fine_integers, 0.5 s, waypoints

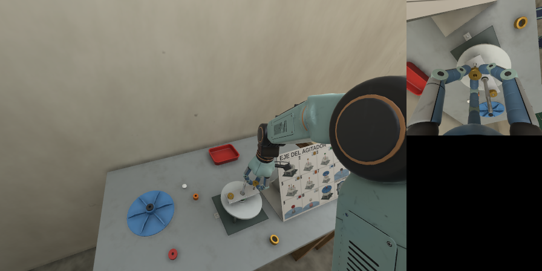R 433 -65 164, 1 0 -100, -69 73 -1, 19, tips 0 -16 146, 16 9 145, -16 9 146. Base. Camera 59 200 721, 79 -9 -61, -12 -99 0
43298,-6476,16357,-11608,29102,-95,1877,0,-1606,14590,1579,903,14544,-1550,893,14600,0,0,0

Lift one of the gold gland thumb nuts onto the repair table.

42855,-2942,24262,-7573,30442,-103,477,0,-239,13932,-79,-20,13606,195,-159,13574,15,7,1
